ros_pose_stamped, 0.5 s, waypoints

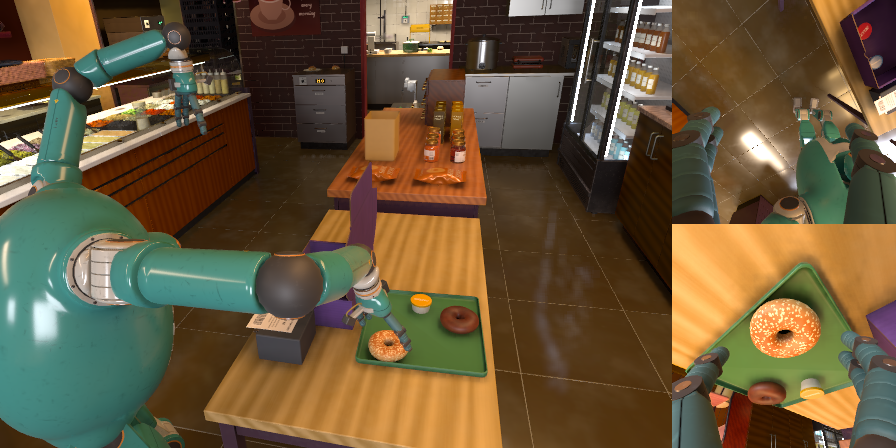R 505 -388 72, 34 1 -94, -2 100 0, 118, tips 0 -68 146, 12 67 147, -12 67 147. L 395 283 466, 0 0 -100, 0 -100 0, 126, tips 0 75 145, 12 -74 147, -12 -74 147. Base. Camera -91 -983 751, 56 71 -43, 77 -63 -4
right_pose: {position: {x: 0.5046, y: -0.3879, z: 0.0717}, orientation: {x: -0.009, y: 0.985, z: 0.002, w: 0.174}}
right_gripper: {position: 0.1176}
right_thumb: {thumb_x: 0.0000, thumb_y: -0.0678, thumb_z: 0.1457}
right_index: {index_x: 0.0115, index_y: 0.0669, index_z: 0.1468}
right_middle: {middle_x: -0.0115, middle_y: 0.0671, middle_z: 0.1468}
left_pose: {position: {x: 0.3949, y: 0.2831, z: 0.4662}, orientation: {x: 1.000, y: 0.000, z: 0.002, w: 0.000}}
left_gripper: {position: 0.1261}
left_thumb: {thumb_x: 0.0000, thumb_y: 0.0751, thumb_z: 0.1454}
left_index: {index_x: 0.0115, index_y: -0.0741, index_z: 0.1465}
left_middle: {middle_x: -0.0115, middle_y: -0.0741, middle_z: 0.1465}
base: {forward: 0.0000, left: 0.0000, turn_left: 0.000}

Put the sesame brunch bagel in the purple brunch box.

right_pose: {position: {x: 0.5192, y: -0.3868, z: 0.0231}, orientation: {x: -0.004, y: 0.985, z: 0.001, w: 0.174}}
right_gripper: {position: 0.1175}
right_thumb: {thumb_x: 0.0000, thumb_y: -0.0673, thumb_z: 0.1456}
right_index: {index_x: 0.0115, index_y: 0.0668, index_z: 0.1469}
right_middle: {middle_x: -0.0115, middle_y: 0.0670, middle_z: 0.1469}
left_pose: {position: {x: 0.3950, y: 0.2834, z: 0.4662}, orientation: {x: 1.000, y: 0.000, z: 0.009, w: 0.001}}
base: {forward: 0.0003, left: -0.0001, turn_left: 0.000}
